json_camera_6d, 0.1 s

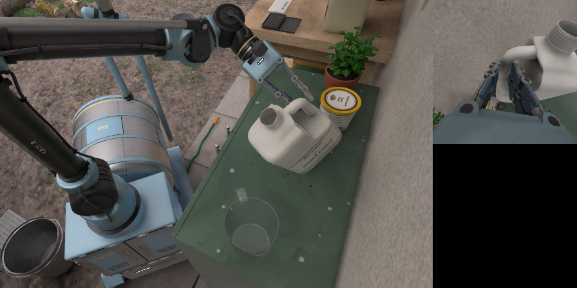R 201 -107 635, 70 72 -4, -65 66 38, 24. Camera 712, -9 -59 -80
{"arm": {"position": [0.201, -0.107, 0.635], "rotation": [-0.300, 0.239, -0.924, -0.651, 0.657, 0.381], "gripper": 0.024}}

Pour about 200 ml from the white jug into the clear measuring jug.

{"arm": {"position": [0.198, -0.106, 0.633], "rotation": [-0.291, 0.222, -0.931, -0.653, 0.665, 0.363], "gripper": 0.000}}
